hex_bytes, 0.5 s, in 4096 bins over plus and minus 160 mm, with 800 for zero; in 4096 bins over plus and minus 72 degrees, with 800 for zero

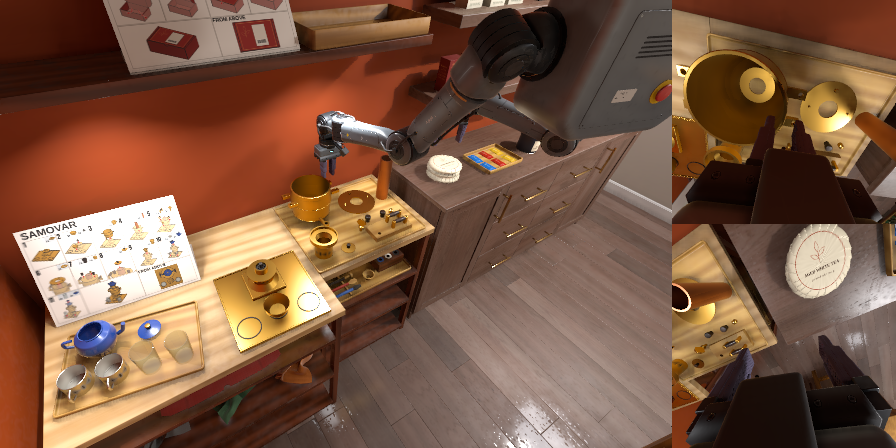R 444 640 1201, 0 100 0, 96 0 28, 94. L -12 758 1137, 0 100 0, 85 0 52, 27. Base. Camera 1732, 2 67 74, 100 -3 0

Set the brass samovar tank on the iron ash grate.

800800800800800800000806818AA280080080EB7A800800800
